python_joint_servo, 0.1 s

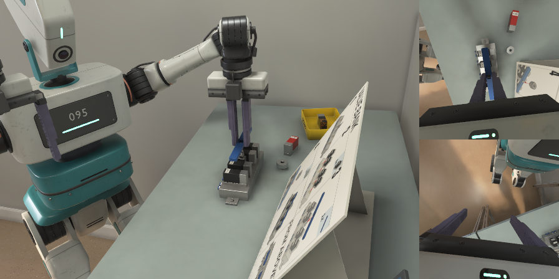R joints 155 40 -116 103 -40 100 -124, 340 -190 193, 0 0 -100, 0 100 0, 128. L joints 122 45 -99 87 112 -104 -15, 473 264 108, 0 0 -100, 85 53 0, 17. Torso joints 198. Base. Camera 1043 -260 532, -70 53 -47, 64 76 -9
right.servo_j([2.697, 0.693, -2.019, 1.789, -0.704, 1.746, -2.166])
right.gripper.move(0.128)
left.servo_j([2.134, 0.790, -1.734, 1.522, 1.956, -1.824, -0.266])
left.gripper.move(0.017)
torso.move(0.198)
base.move(0.000, 0.000, 0.000)

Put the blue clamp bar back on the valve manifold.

left.servo_j([2.122, 0.796, -1.736, 1.537, 1.950, -1.810, -0.259])
left.gripper.move(0.000)
